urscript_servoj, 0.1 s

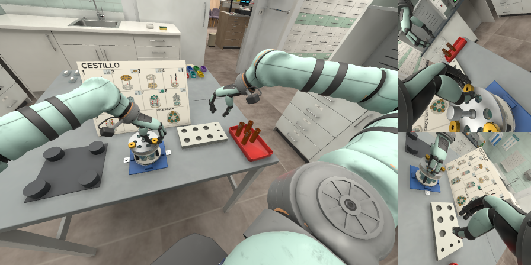R joints 105 122 -92 130 116 -59 26, 397 -372 202, 0 0 -100, 94 34 0, 28, tips 13 19 104, 20 60 105, 5 59 105. L joints 97 17 -72 65 137 -76 -28, 468 -150 116, 0 0 -100, 36 93 0, 15, tips 15 -26 104, 20 -53 105, 5 -53 105. Torso joints 222. Base. Camera 140 -55 497, 52 -47 -71, -60 -80 9
servoj([1.8359, 2.1364, -1.6002, 2.2683, 2.0289, -1.0259, 0.4463]) # right
rq_move(166) # right
set_thumb([0.013, 0.019, 0.104]) # right
set_index([0.020, 0.060, 0.105]) # right
set_middle([0.005, 0.059, 0.105]) # right
servoj([1.6991, 0.2935, -1.2582, 1.1382, 2.3833, -1.3189, -0.4968]) # left
rq_move(208) # left
set_thumb([0.015, -0.026, 0.104]) # left
set_index([0.020, -0.053, 0.105]) # left
set_middle([0.005, -0.053, 0.105]) # left
set_torso([0.222])
set_base([0.000, 0.000, 0.0000])

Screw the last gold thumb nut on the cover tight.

servoj([1.8355, 2.1351, -1.6014, 2.2663, 2.0292, -1.0247, 0.4443]) # right
servoj([1.7000, 0.2900, -1.2589, 1.1314, 2.3850, -1.3210, -0.4967]) # left
rq_move(255) # left
set_thumb([0.013, -0.035, 0.101]) # left
set_index([0.020, -0.048, 0.104]) # left
set_middle([0.005, -0.050, 0.104]) # left
set_base([0.000, 0.000, -0.0002])
